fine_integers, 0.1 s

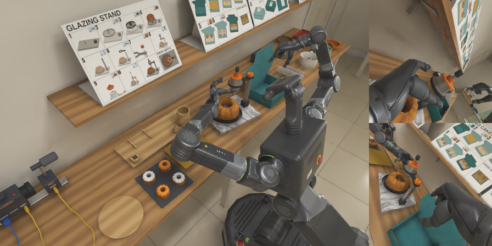R 370 -398 300, 22 14 -97, 83 50 26, 48, tips 15 4 125, 13 90 128, 7 43 74, -10 40 66, -22 39 59. L 501 -122 234, -28 -96 0, -96 28 0, 96, tips 15 9 124, 24 -102 126, 6 -103 125, -10 -40 66, -21 -39 59. Base. Camera -46 829 987, 48 -54 -69, -75 -67 0
37034,-39849,30043,14684,26090,3473,4788,1504,391,12461,1342,9019,12752,654,4341,7447,-981,4018,6588,-2159,3935,5943,50072,-12249,23410,9971,-13280,10051,9600,1526,855,12415,2360,-10219,12551,594,-10280,12494,-967,-4023,6580,-2134,-3918,5948,0,0,0

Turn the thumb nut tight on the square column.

37030,-39870,30040,14687,26086,3465,4767,1498,393,12461,1311,9416,12654,650,4335,7451,-982,4018,6600,-2142,3934,5879,51312,-7999,24630,9956,-13289,10043,9579,1530,805,12467,2410,-10248,12492,595,-10266,12494,-969,-4032,6547,-2072,-3887,5953,13,-1,1
